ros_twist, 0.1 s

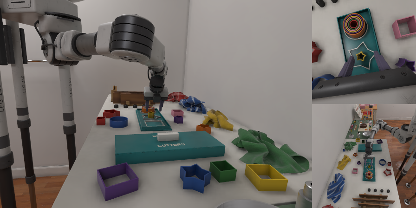R 510 292 60, -18 44 -88, 92 38 0, 57. Base. Camera 716 -566 272, -22 95 -21, 97 23 4

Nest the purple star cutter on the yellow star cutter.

twist: {linear: {x: 0.161, y: 0.001, z: 0.019}, angular: {x: -0.54, y: -0.22, z: -0.19}}
gripper: {position: 0.057}
cmd_vel: {linear: {x: 0.000, y: 0.000}, angular: {z: 0.00}}
